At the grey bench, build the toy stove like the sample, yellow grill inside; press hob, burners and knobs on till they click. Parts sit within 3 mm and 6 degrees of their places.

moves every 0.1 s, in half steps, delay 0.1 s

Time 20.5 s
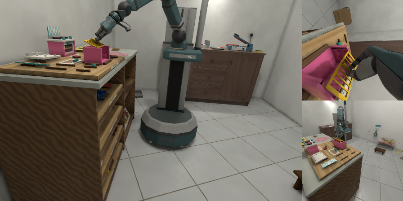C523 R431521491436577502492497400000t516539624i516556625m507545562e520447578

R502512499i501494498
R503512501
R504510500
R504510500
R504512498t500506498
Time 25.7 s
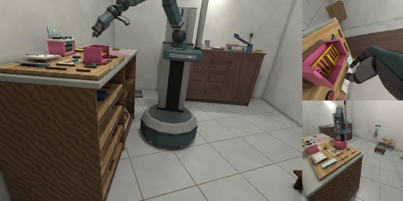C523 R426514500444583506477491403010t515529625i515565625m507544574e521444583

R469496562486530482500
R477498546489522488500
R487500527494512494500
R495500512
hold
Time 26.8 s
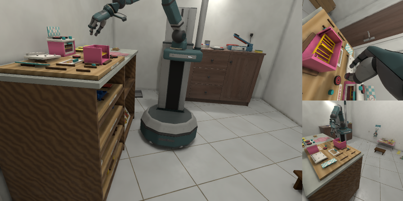C523 R421513511456590507457486411010t515529625i515565625m507544574e520442586

B543500505
B552500506
B558500507
B563501508
B566501508
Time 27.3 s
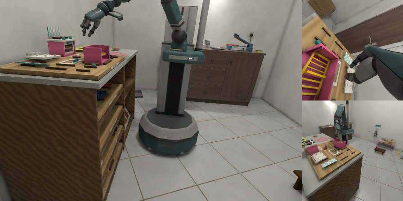C523 R419513484456590507458486410010t515529625i515565625m507544574e517442561

B568501507
B568500506
B566500506
B561500507
B555501507
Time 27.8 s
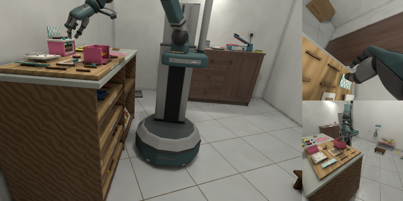C523 R418514445456590506461487409010t515529625i515565625m507544574e513442524

B548500506
B540500503
B531500503
B520500503
B509500501
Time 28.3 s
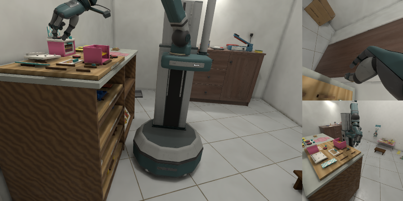C523 R418514418456590505463487408010t515529625i515565625m507544574e511442500

hold
hold
hold
hold
hold
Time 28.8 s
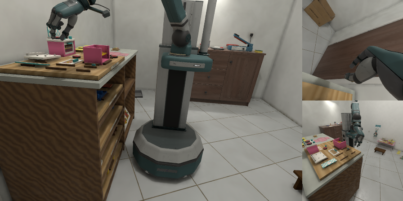C523 R418513416456590505463487408010t515529625i515565625m507544574e511442497

R497480517496508495500
R491464539491518489500
R483462574484534479500
R475472601479548472500
R471484616475556469500
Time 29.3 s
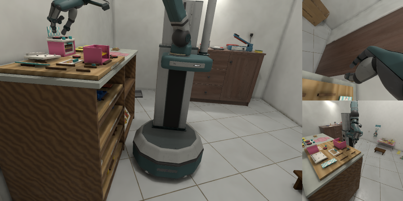C523 R416508424464593504449484415010t515529625i515565625m507544574e513439502

R471496621473560470500
R471510621472560471500
R473524620473560475500
R475542610475554478500
R477556596478548481500
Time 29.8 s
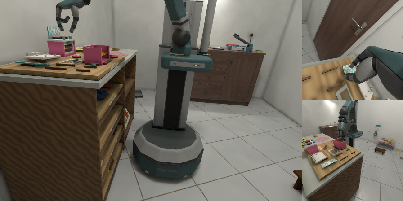C523 R410509454490599491410487458010t515529625i515565625m507544574e515435513

R480572583482542484500
R484580571485534487500
R488584560487528491500
R490584551489524494500
R492572541491520495500
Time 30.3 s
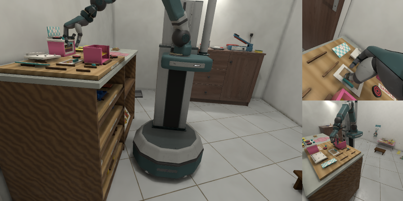C523 R406528473498597476400497495010t515529625i515565625m507544574e509437516

R494554531494514496500
R497528517497508497500
R499508507
hold
hold
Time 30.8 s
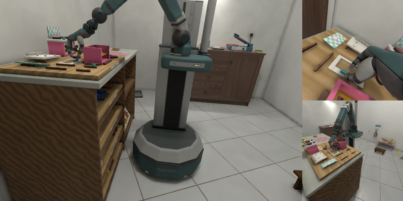C523 R405539480498596471400500507010t515529625i515565625m507544574e504440517

R501510502
R503522501
R502526499
R500520500
R500512500
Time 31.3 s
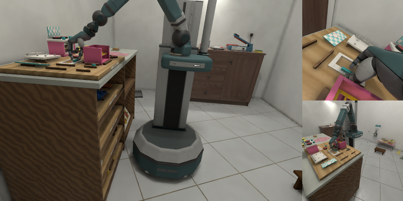C523 R405543480498596472400500507010t515529625i515565625m507544574e503441516

hold
hold
hold
Rt500506500i500496500
hold
Rt500506500i500496500
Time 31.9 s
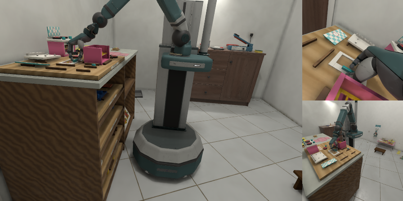C523 R405545480498596472400500507006t515532625i515563625m507544574e502441516

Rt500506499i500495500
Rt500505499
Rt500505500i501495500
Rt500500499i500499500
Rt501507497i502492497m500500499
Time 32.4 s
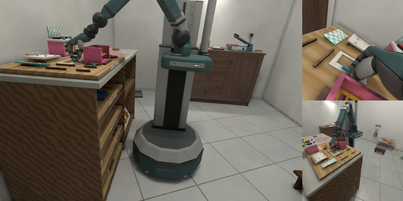C523 R405545480498596472400500507000t515538625i516558626m507544574e502441516

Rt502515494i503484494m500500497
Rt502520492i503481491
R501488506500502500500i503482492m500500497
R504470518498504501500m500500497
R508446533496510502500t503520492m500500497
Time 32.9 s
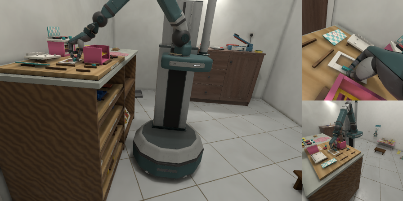C523 R405543481498596471400500508000t515539624i518556625m507544571e502441516

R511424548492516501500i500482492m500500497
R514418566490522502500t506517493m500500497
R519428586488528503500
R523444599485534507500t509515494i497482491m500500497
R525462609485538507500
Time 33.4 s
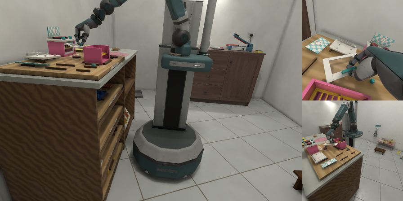C523 R408524497488593464404499528000t510544622i523554625m507544566e516433524

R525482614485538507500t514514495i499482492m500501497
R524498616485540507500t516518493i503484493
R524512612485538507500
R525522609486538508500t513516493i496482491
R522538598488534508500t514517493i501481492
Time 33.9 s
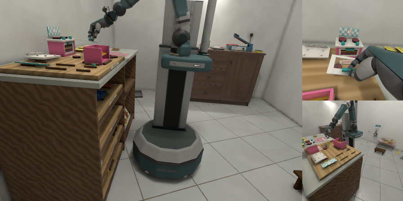C523 R414522526469585458419499559000t511541623i517556625m507545563e528429530

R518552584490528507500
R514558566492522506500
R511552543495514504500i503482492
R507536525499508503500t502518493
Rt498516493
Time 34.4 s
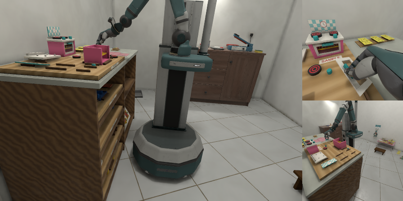C523 R418534542456580459433501574000t524541623i516556625m507545563e523430534

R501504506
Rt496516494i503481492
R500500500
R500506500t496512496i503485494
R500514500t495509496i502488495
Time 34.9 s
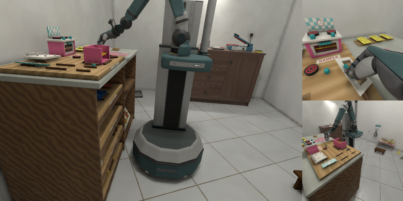C523 R418535544455580460434500575000t523541624i516557625m507545563e521431535

R500520500t495508497i502489496
R502522499t496507498i501491497
R502524499t498507498i501492497
R500524500t499506498
R500522500i501493498
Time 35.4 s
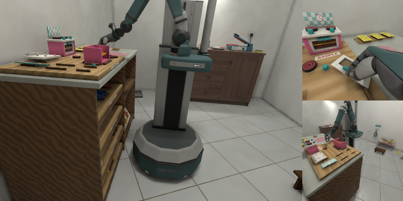C523 R418541544455580460434500575000t518539624i516557625m507545563e517432535

R500520500t499505498
R500516500
hold
Ri501494498m500500501
Rt499506498
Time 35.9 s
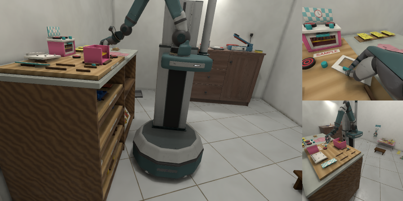C523 R418545544455580460434500575000t518538624i516557625m507545563e514434536

hold
Rt499503499i500497499
Rt501500500i500500501m500500499
Rt500498500i500502500
Rt500496500i500504500
Rt499493500i499507499m500500502
Rt498494500i499508500m500497504
Ri498508500m500499507
Ri499507500m500500504
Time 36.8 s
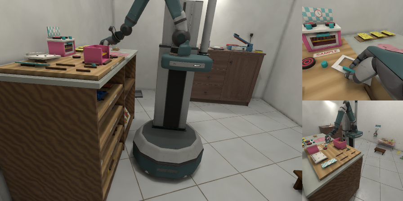C523 R418545544455580460434500575008t517530624i516563625m507543566e514434536

R500492500t499499500m500500503
R500478500i499503501m500500502
R500466500i500499501m500500502
R500464500i500496500m499500502
R500474500m499500502
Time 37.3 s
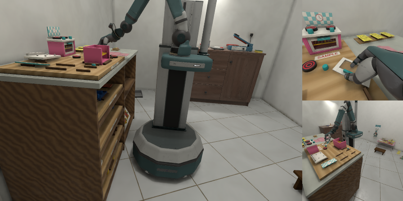C523 R418540544455580460434500575012t516529624i515568626m507543571e517432535

Rm500500502
R499498498m500500502
Ri500499500m500501502
hold
R500498500506494499500t499487500i500512500
R497492499518484496500t500479500i500520500
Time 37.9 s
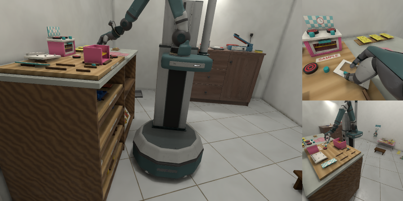C523 R418538544455580460434500575010t515529624i515565625m506543574e520431535

R497490497532472494500t500482500
R498492495545460493500
R496494495551454492500
R498494495553452491500
R497496493551452492500
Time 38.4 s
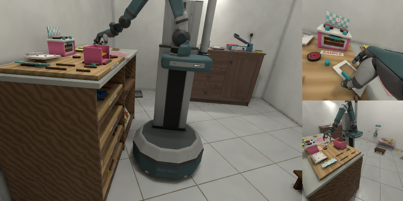C523 R418536544469592477415484550041t515509624i515585625m506544574e521431534

R497498493551452492500
R499500492553452491500
R499500492554450493500
R501500493552452494500
R501502493552452494500
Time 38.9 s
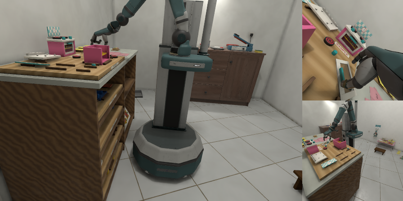C523 R417536543478597513403478497041t515508624i515585625m506544574e521431533

R501504493552452494500
R501508493552452494500
R502514495545458497500
R500520496534468498500
R501518497521480497500
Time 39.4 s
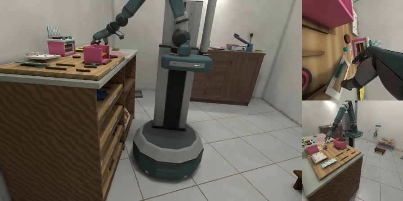C523 R418537543468584545414494450041t515508624i515585625m506544574e520431532

hold
R502502499503498501500
hold
hold
R500512500
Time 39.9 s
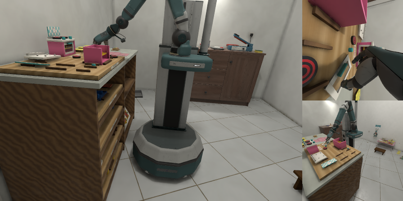C523 R418539543464579550419500442041t515508624i515585625m506544574e519432532

R500524500
R498526501
R500522500
R500514500
hold
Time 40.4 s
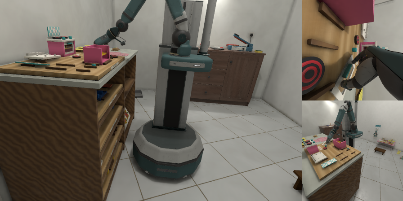C523 R417544543465579550419500442041t515508624i515585625m506544574e515433532

hold
hold
Rt500506500i500495500
hold
Ri500495500
Rt500504500i500495500
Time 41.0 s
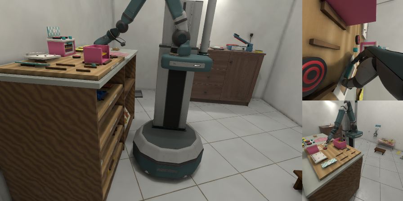C523 R417545543465579550419500442034t515513624i515580625m506544574e514433532

Ri500495500
Rt500503500i500495500
Rt501500500i501499500
Rt501506499i501494499m500500499
Rt501513498i501488498m500500497
Rt501516498i501485498
R501484502498502501500m500500497
R502458504494506501500t501516497i502484497m500500497
R505424506484516503500m500500497
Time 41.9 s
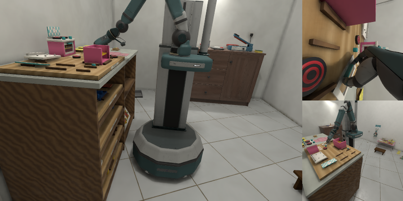C523 R417544543465579550418500442029t515516624i515576625m506544571e515433532

R508396512474526505500m500500497
R508378518466534507500
R509376520461538506500t501516498m500500497
R508392518466534507500
R507420515475526507500m500500497
